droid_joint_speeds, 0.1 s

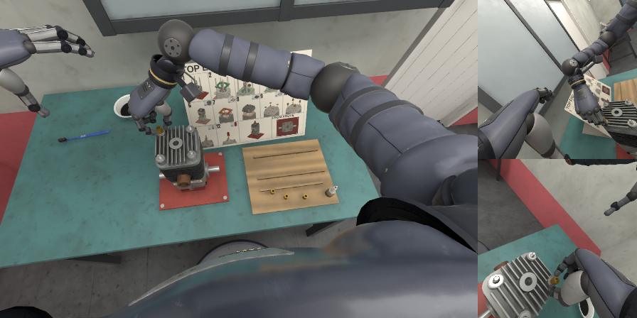R joints 64 13 -69 86 85 -70 -37, 478 87 259, 0 0 -100, -18 98 0, 9, tips 15 30 124, 15 64 125, 7 44 74, -10 40 66, -21 39 59. L joints 43 66 -30 114 105 -54 -26, 500 201 423, 21 -37 -91, -45 79 -42, 96, tips 15 23 117, 21 -116 117, 4 -117 119, -12 -118 115, -28 -114 94. Torso joints 769. Base. Head -16 63. Camera 111 -17 732, 43 -12 -89, -27 -96 0

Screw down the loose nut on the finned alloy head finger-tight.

[0.09, -0.11, -0.03, -0.29, 0.34, -0.21, -0.66, 0.91, 0.000, 0.000, 0.000, 0.000, 0.000, 0.000, 0.000, 0.000, 0.000, 0.000, 0.000, 0.000, 0.000, 0.000, 0.000, 0.00, 0.00, 0.00, 0.01, -0.01, 0.00, 0.01, 0.00, 0.000, 0.000, 0.000, 0.000, 0.000, 0.000, 0.000, 0.000, 0.000, 0.000, 0.000, 0.000, 0.000, 0.000, 0.000, 0.003, 0.000, 0.000, 0.00, 0.00, 0.00]
